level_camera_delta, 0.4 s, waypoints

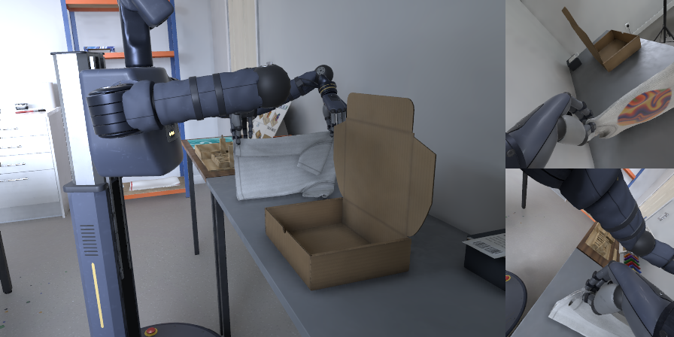R -56 234 1269, 0 100 0, -27 0 96, 0, tips 16 42 123, 21 56 125, 5 55 125, -12 50 122, -28 52 109. L 269 234 1361, 0 100 0, -27 0 96, 0, tips 16 -47 121, 21 -59 125, 4 -55 124, -12 -52 122, -28 -54 109. Base. Camera 433, -1 25 97, 100 4 0

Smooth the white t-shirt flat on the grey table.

R494516520500500500500t505538476i498476488m500487494r500500500l500500500 L494516520t505467478i499524489m500509495r500500500l500500500 B500500500
